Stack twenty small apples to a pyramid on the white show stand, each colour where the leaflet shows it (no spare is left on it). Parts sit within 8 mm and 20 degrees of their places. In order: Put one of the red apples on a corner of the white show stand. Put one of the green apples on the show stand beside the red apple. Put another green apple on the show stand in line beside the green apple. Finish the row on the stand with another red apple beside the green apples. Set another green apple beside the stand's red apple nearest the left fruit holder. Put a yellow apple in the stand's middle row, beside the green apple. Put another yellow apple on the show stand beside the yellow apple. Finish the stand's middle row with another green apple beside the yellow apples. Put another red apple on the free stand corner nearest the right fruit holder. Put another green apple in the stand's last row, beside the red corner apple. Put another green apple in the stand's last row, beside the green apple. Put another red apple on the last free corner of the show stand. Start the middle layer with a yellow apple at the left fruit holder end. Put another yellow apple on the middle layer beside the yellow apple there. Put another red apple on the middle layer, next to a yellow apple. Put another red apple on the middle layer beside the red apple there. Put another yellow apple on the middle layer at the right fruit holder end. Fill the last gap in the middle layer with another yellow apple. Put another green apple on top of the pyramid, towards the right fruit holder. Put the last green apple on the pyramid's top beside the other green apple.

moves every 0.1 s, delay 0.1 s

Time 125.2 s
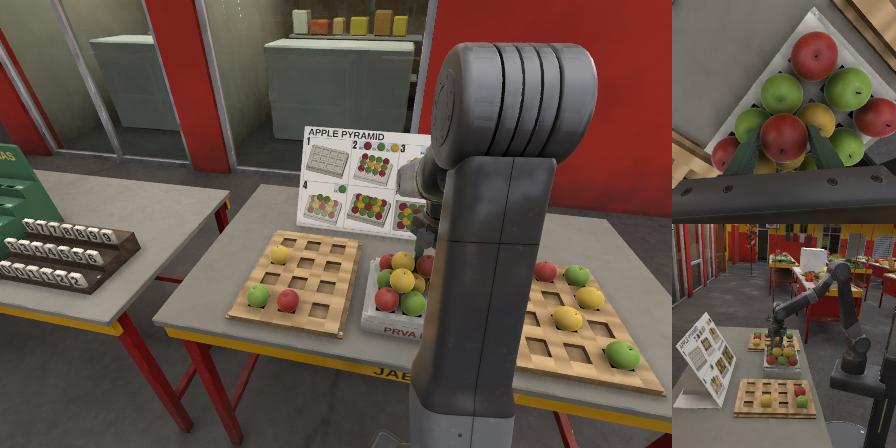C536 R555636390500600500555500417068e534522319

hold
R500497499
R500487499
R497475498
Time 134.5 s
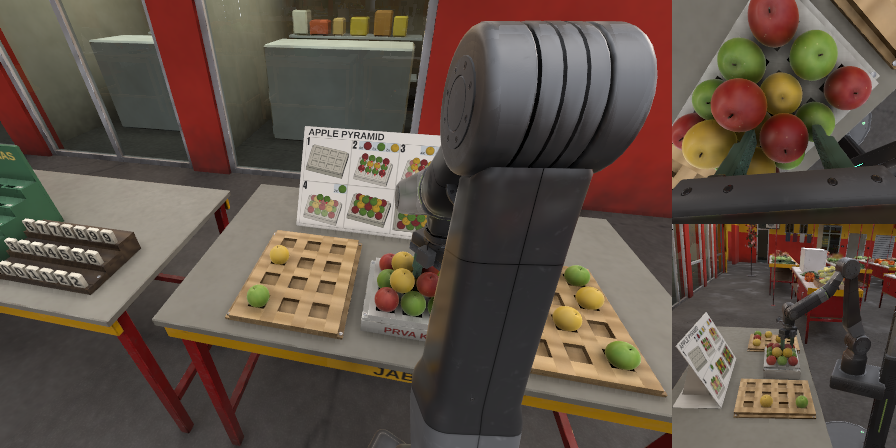C536 R552636375500600499555499416067e533517307

R502476500
R511469504
R523469510501500501500
R536484516501500502500
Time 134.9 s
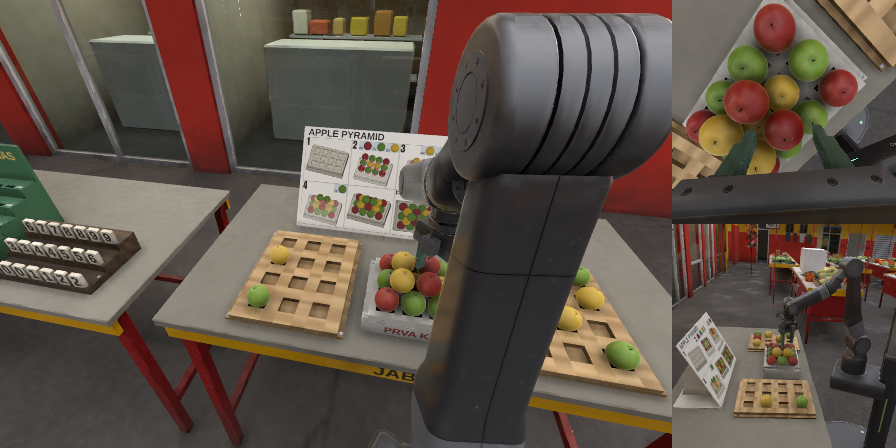C536 R556625376500600500555500416067e534516302

R545500520500500503500
R548509521500500503500
R548512521500500503500
R547513520500500504500
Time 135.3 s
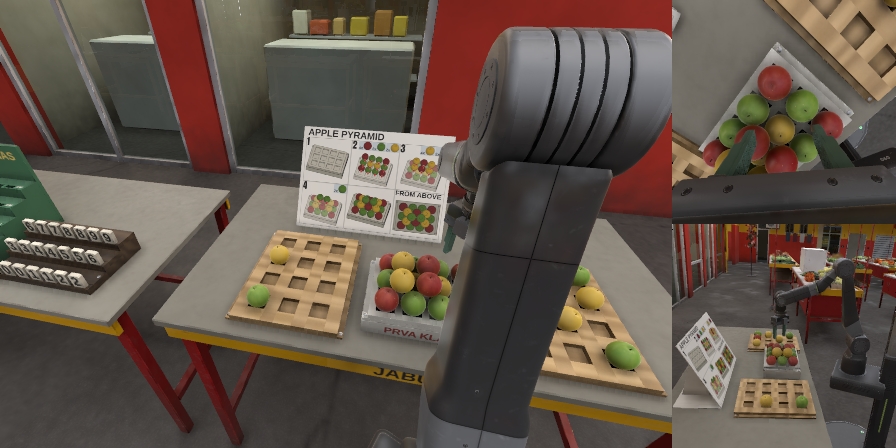C536 R575626385495600500555503416067e543521315

R547514521501500504500
R547513520501500503500
R546513520501500503500
R546513520501500503500
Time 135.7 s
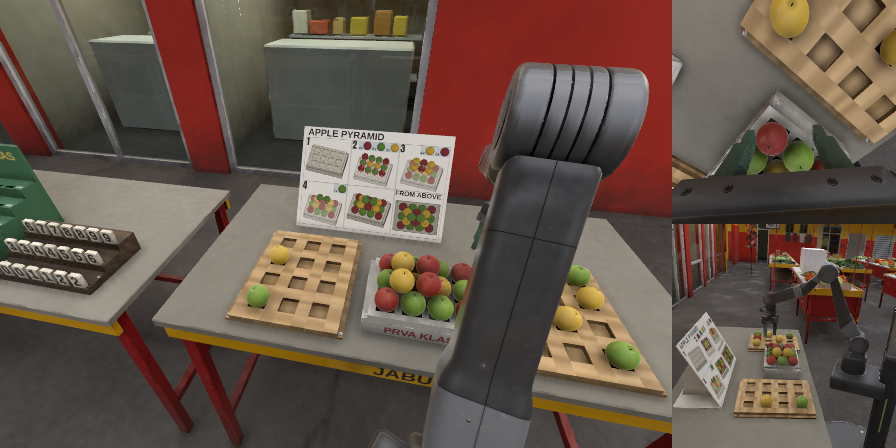C536 R596632395488599501555507416067e557531329

R546514520501500503500
R544514519501500503500
R541515518500501502500
R531515514500501501500
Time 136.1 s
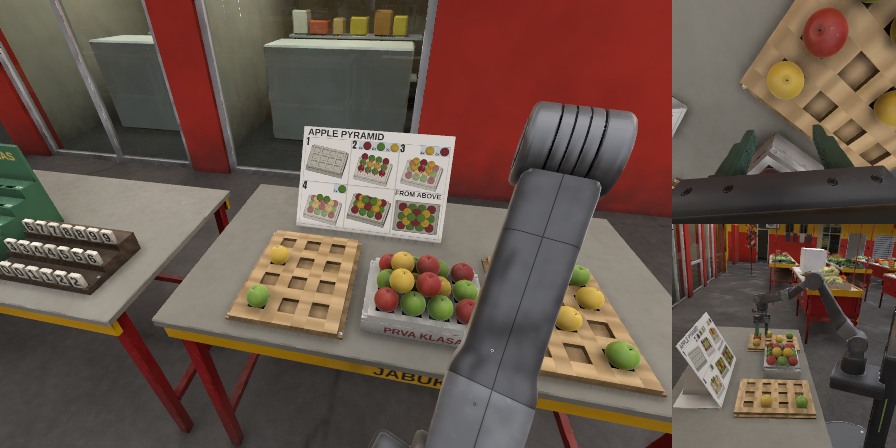C536 R616638404483599501554510417067e571544340

R520514510501500501500
R510507504
hold
hold
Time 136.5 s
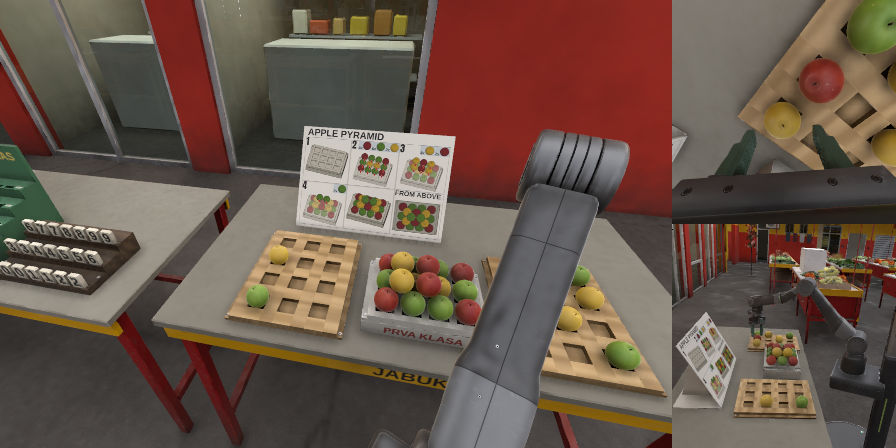C536 R624643407482598502554511416067e575550344

hold
hold
hold
R499499500
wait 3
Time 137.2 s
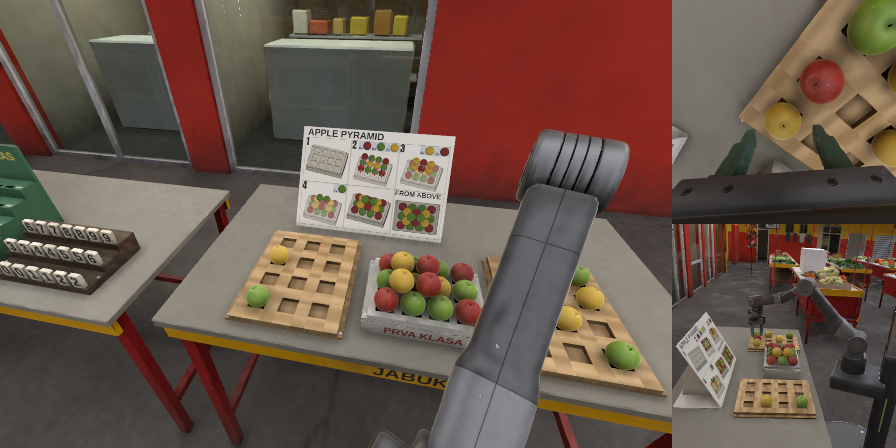C536 R624643407482598502554511416067e575550344

R496511499
R494523500
R494525500
R495520500499499500500
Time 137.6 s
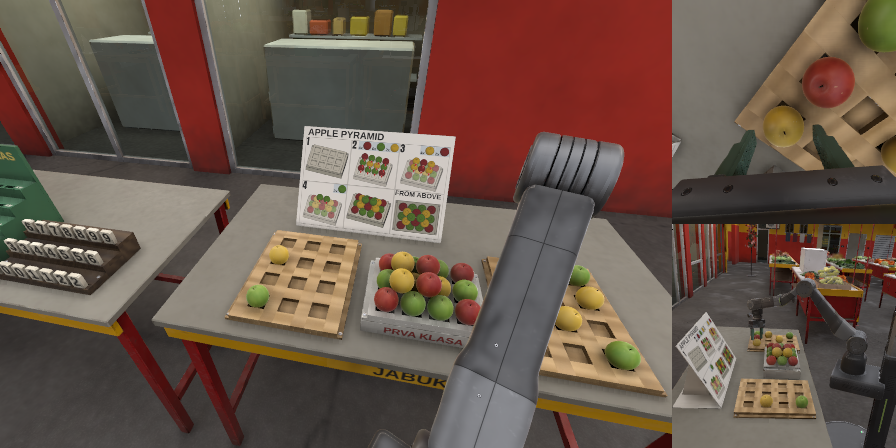C536 R622651408482598502554511416067e575552346

R497514500
R498508499500500500500
R499503498
R499500499
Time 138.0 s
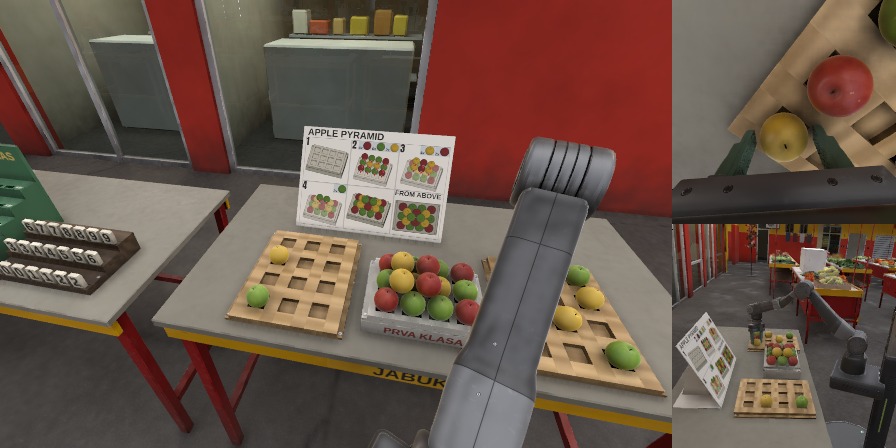C536 R621655408482598501554511417067e576553347

hold
R500499499500500500485
R500499499
hold
hold
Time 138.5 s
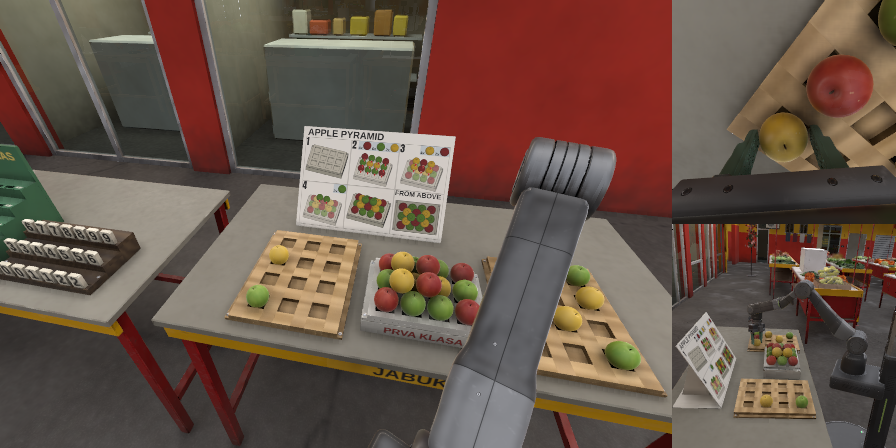C536 R621655408482598501554511417055e576553347

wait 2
R499493499501500500497
R498481498501500500497
R492469495500500499497
R480463490499500498497
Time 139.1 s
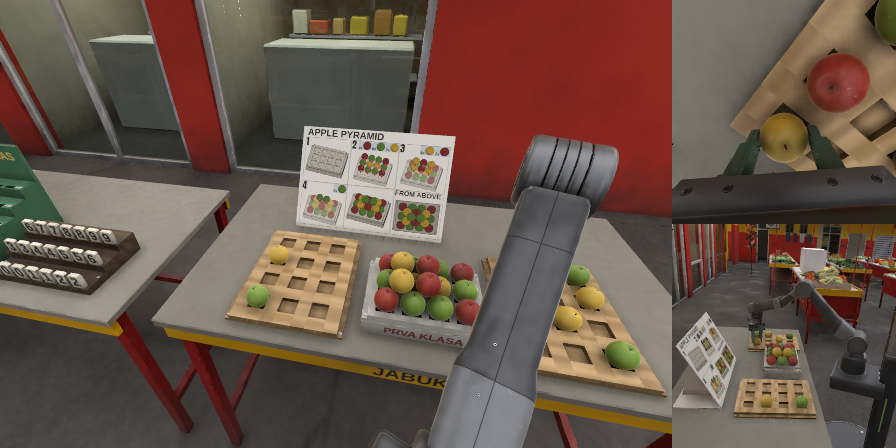C536 R621650407482598502554511417055e573549344

R468464486500500497500
R461468483500500496500
R457472481499500496500
R455476481499500495500
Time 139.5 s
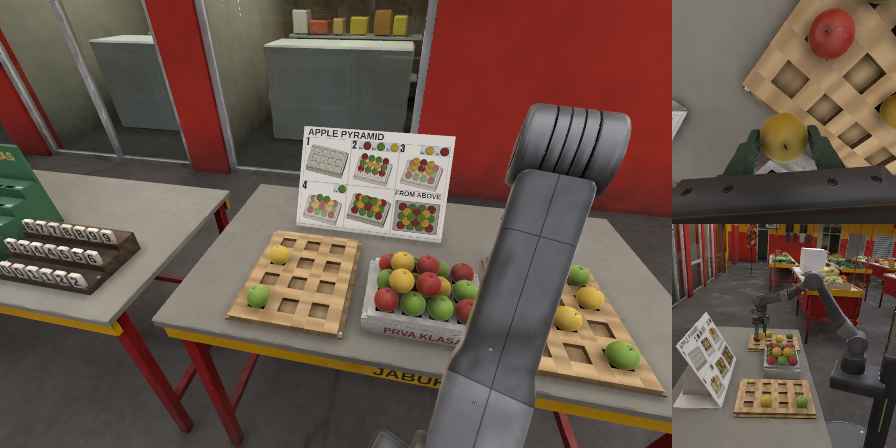C536 R606635401487599501554508417055e560534333

R455478481499500495497
R454480480499500495497
R454483480500500495497
R455486481500500496497
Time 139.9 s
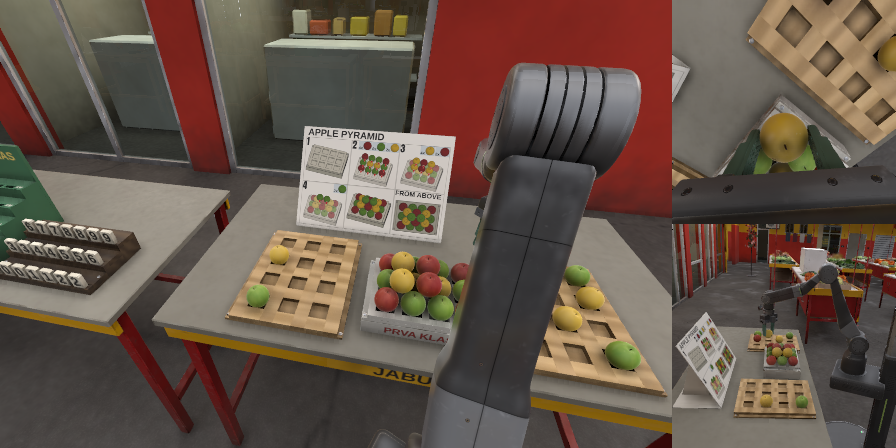C536 R586626393496600500555503416055e545523320

R461491483499500497497
R470497487499500498497
R482501492500500499497
R493501496
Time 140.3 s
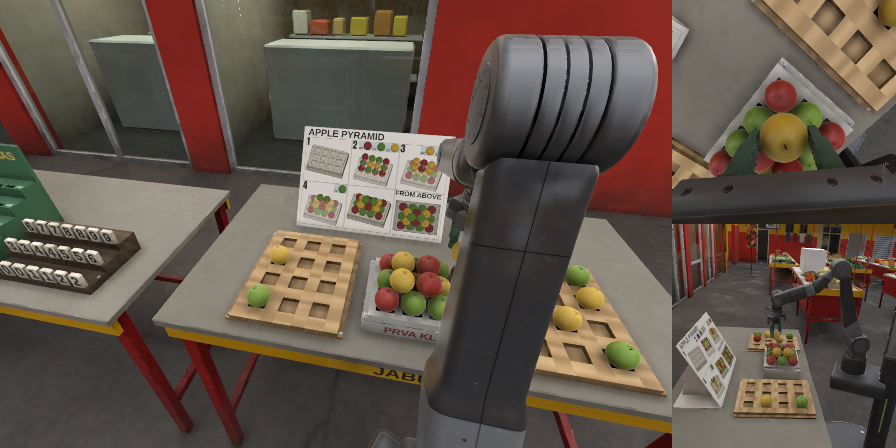C536 R571624387500600500555500416055e539519312

hold
R500499499500500500497
R500499499500500500497
R500499499500500500497
R500499499500500500497
R500499499500500500497
R500499499500500500497
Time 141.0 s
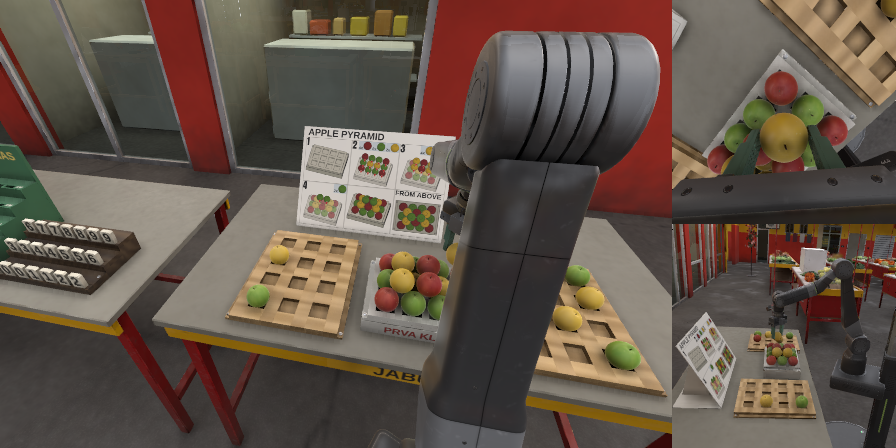C536 R570624386500600500555499416055e539519312

R501499499500500500497
R501499499500500500497
R500499499501500500497
R499501499
R499511499
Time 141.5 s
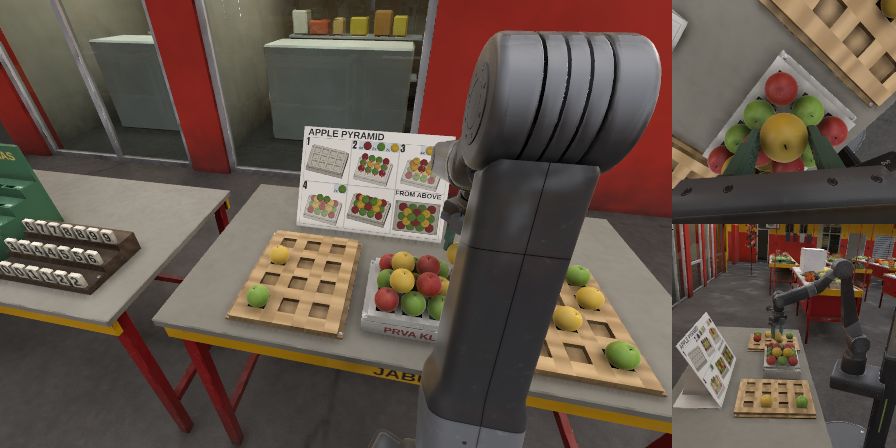C536 R570624386500600500555500416055e539519312

R500522500
R500524500
R500521499500500501500
R499513499
